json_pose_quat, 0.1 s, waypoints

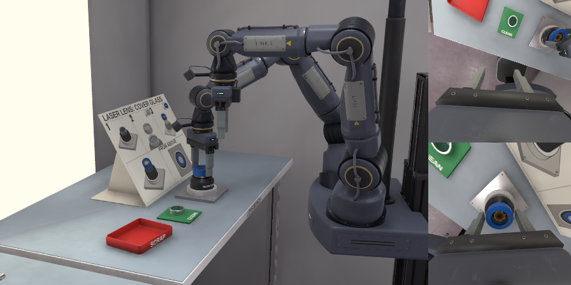R 510 1 82, 0 0 -100, 65 -76 0, 68. L 426 225 259, 0 0 -100, 0 -100 0, 64. Base. Camera 288 1562 569, 11 -96 -25, -99 -12 1
{"right": {"position": [0.510, 0.001, 0.082], "rotation": [0.000, -0.937, -0.349, 0.000], "gripper": 0.068}, "left": {"position": [0.426, 0.225, 0.259], "rotation": [0.000, 1.000, -0.001, -0.002], "gripper": 0.064}, "base": [0.000, 0.000, 0.000]}

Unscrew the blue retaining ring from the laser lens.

{"right": {"rotation": [0.000, -0.935, -0.354, -0.002], "gripper": 0.028}, "left": {"rotation": [0.000, 1.000, 0.000, 0.000]}}
